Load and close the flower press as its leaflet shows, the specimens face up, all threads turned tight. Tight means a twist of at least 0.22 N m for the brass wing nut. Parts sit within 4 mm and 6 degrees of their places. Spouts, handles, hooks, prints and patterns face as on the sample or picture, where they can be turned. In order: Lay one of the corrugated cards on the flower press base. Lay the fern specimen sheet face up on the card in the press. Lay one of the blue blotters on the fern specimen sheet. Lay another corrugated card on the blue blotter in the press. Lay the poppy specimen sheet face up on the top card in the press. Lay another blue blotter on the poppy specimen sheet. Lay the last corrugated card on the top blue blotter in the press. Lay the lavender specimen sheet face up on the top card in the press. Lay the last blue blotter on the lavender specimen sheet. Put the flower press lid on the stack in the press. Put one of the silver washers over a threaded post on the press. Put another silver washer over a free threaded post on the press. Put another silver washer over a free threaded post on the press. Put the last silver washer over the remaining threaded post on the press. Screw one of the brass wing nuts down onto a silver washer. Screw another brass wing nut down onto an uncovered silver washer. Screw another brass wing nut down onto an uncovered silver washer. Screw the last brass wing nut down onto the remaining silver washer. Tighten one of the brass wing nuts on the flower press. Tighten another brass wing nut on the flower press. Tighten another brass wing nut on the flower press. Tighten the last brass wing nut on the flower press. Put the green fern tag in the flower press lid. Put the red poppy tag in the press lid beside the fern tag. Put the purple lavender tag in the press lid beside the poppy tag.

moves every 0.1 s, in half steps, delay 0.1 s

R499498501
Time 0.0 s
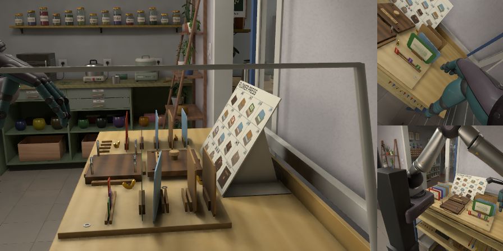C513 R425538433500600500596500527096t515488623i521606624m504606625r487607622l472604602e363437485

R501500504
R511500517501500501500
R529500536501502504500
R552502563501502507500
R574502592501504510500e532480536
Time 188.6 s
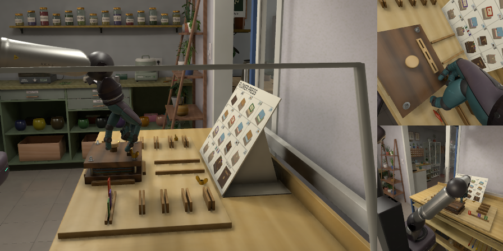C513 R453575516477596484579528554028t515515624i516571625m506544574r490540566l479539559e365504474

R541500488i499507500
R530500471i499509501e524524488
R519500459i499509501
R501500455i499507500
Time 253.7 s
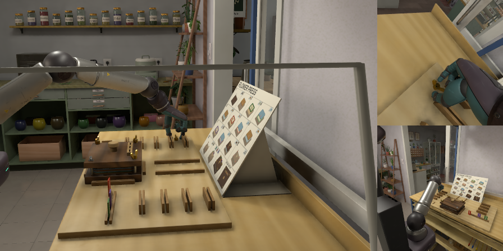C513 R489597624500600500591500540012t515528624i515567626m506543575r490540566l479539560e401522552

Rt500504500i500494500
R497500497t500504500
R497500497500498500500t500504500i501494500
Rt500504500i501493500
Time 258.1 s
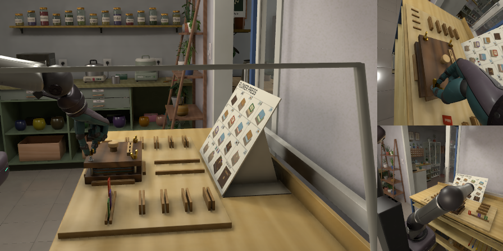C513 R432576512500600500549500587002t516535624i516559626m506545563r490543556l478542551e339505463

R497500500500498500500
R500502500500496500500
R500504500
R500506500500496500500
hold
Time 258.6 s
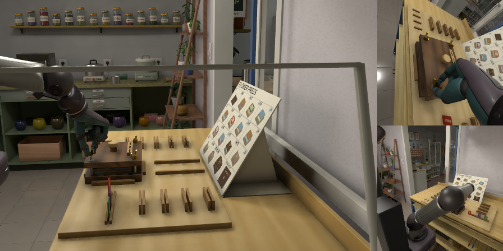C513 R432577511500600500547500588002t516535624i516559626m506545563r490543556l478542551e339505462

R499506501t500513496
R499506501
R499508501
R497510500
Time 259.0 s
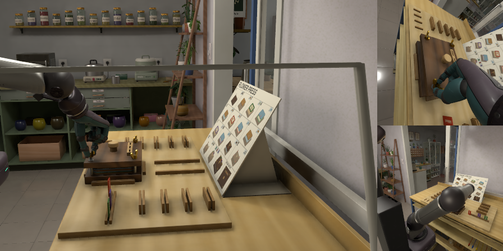C513 R432578512500600500547500588002t515535624i516559626m506545563r490543556l478542551e340506462

R497512500
hold
R497498500
hold
hold
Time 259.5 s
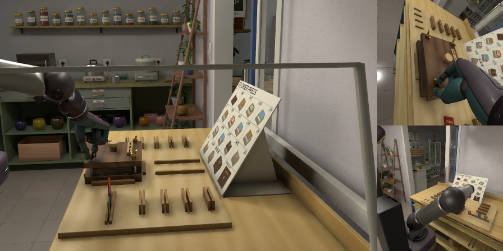C513 R432579512500600500547500589002t515535624i516560626m506545563r490543556l478542551e340506462

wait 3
R499500499
R499498499t500506498i501493498
R499494499499504501500t500499500i500501500
R500488497491528505500t500497500i500502500
R502482496483552511500t500496500i500504500
R499480499476560518500t500489500i500510499m500499503r500498502l500499502
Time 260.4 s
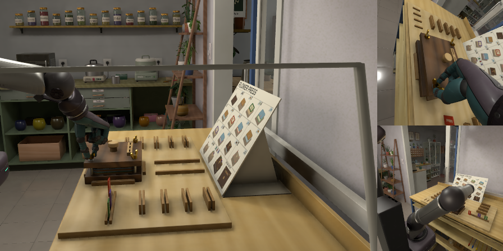C513 R432578511498600498553503585005t515533624i515563626m506545563r490543556l478542551e339501467

R496482498474556522500t500482500i500519498m500498504r500499504
R495486489477548522500i500515499m500499507r500497505l501498505
R495488474481542521500i500507500m500499507r500499506l501499503
R487492463488530514500m500500506r500500504l501498503
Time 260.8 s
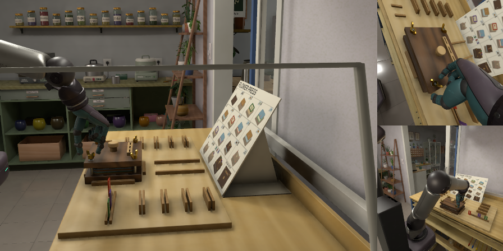C513 R431575509484598487575521563030t515517624i515580625m506543569r490540560l478540555e339489485

R477494458r500500504l501499503
R465496467r500500502
R457498478499502501500m500500501r500500502l500500502
R451500495i500496500
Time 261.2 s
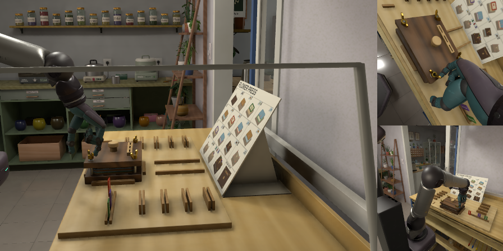C513 R428575504478596485580527554033t515514624i515583625m506543573r490540565l479539558e335487488

R452502510l500500501
R461502529i500494500
R475500540i501494500
R495500547i501495500
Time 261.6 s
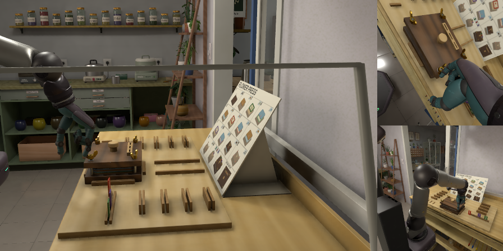C513 R421575505478596485580527553032t515514624i514580625m506543574r490541566l479539559e330485494

R512500547
R530500537
R542500524i500504500
R545500504i500506500
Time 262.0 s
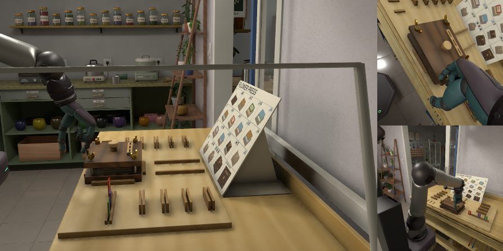C513 R423575512477596485580527554028t515514624i515573625m506543574r490541566l479539559e334485495

R544500485i500507500
R535500470i500508500
R522500457i499507501
R504500452i499506501
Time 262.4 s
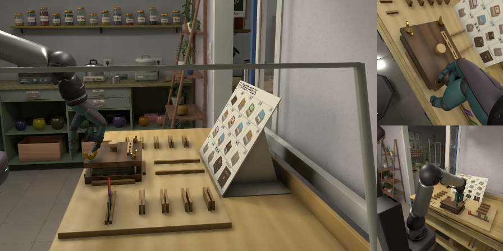C513 R429575510477596485579528554030t515515624i516578625m506543574r490541566l479539559e339487490

R484500454i498503500
R468500464
R457500478i499498500
R452500496i499496500
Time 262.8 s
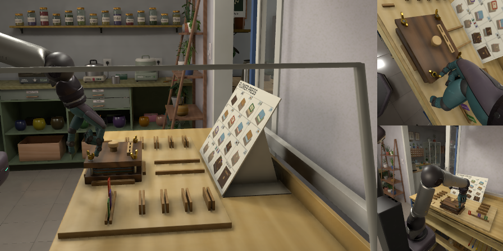C513 R428575504478596485580527554034t515515624i515586625m506543574r490541566l479539559e336487490

R453502512i500493500e460488527
R461502529i501492500
R474500542i502491500
R493500548i502493500
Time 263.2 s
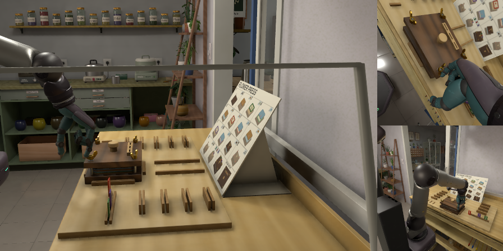C513 R421575505478596485580527554033t515514624i513582625m506543574r490541566l479539559e330485494

R510500548i502495500
R529500539i501499500
R541500522i501503500
R545502504i500505501
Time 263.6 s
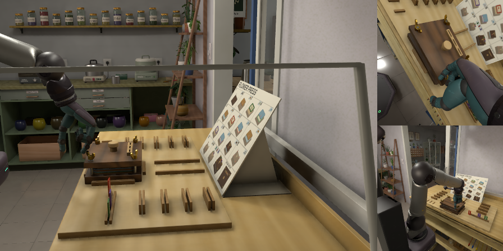C513 R423575512477596485580527554027t515515624i516572625m506543574r490541566l479539559e334484495

R544502488i500507501
R535502470i499509501
R522500459i499509500
R504500452i498507500
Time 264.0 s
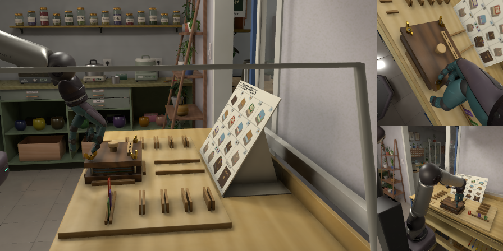C513 R429575510477596485579528554030t515515624i516577626m506543574r490541566l479539559e340487491

R487500454i498504500
R468500464i498501500
R457500478i499498500
R451500495i499496500
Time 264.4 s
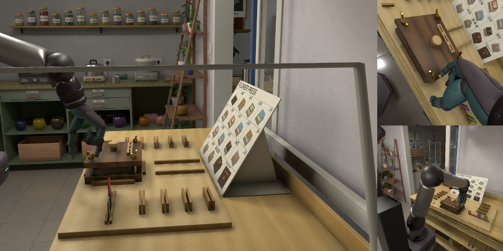C513 R428575504477596485580527554034t515515624i515586625m506543574r490541566l479539559e336486490

R453500512i500494500
R464500529i501492500
R478500538i502491500
R487500532i502492500
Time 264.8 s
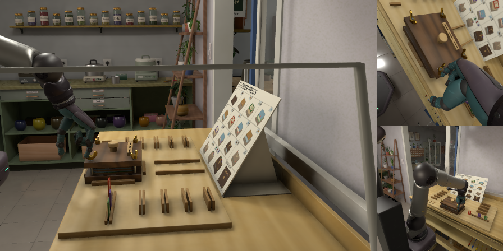C513 R421575505478596485580527554033t515514624i513582625m506543574r490541566l479539559e331484496

hold
Ri502499500
hold
Ri501503500
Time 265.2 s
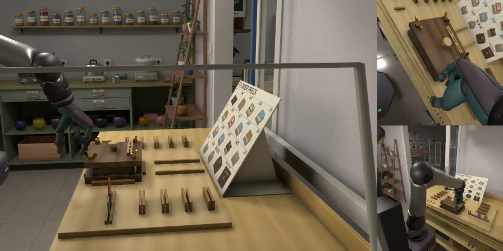C513 R420575508477596485580527554029t515515624i515575625m506543574r490541566l479539559e330484497

hold
R504500510i500505500
R512500524
R522500532i500506501
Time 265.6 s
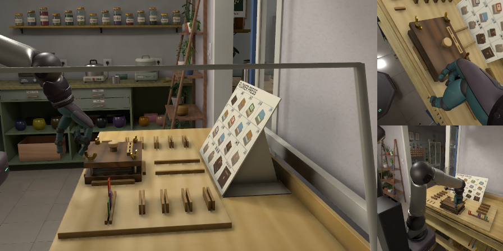C513 R420575509477596485580527554029t515515624i516575625m506543574r490541566l479539559e331484497

R535500528i500507501
R542500515i499507501
R545500498i499506500
R541500480i499506500
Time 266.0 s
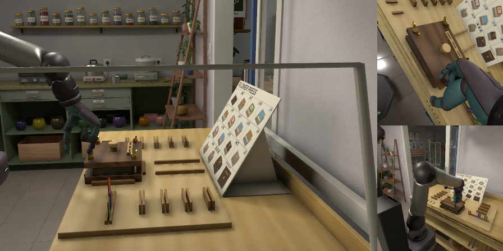C513 R426575513477596485580527554031t515515624i516579626m506543574r490541566l479539559e337485495

R529500464
R512500455500500500500i499503500
R494500453
R477500458i499498499
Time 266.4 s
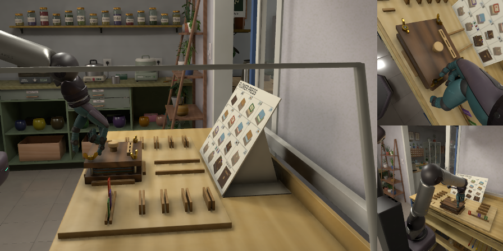C513 R430575508477596485579528554034t515515624i515585626m506543574r490541566l479539559e340487490

R463500469i499496499e465496503
R454500486i499495499
R450500503i500493500
R456500520i501492500
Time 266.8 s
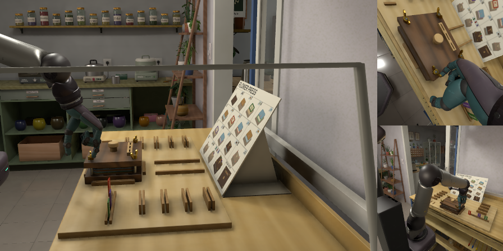C513 R425576503477596485580527554034t515514624i514585625m506543574r490541566l479539559e334486492

R467500535i502491500
R482500545i502492500
R500500550
R517502544i501498501
